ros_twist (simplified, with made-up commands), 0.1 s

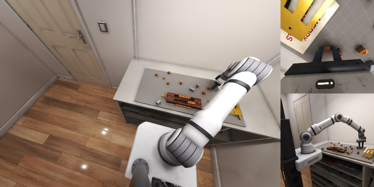R 653 -351 890, 0 0 -100, -76 65 0, 32. Base. Camera -9 168 1574, 52 14 -84, 26 -97 0

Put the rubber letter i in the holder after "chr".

twist: {linear: {x: 0.000, y: 0.000, z: 0.000}, angular: {x: 0.00, y: 0.00, z: 0.00}}
gripper: {position: 0.000}
cmd_vel: {linear: {x: 0.000, y: 0.000}, angular: {z: 0.00}}
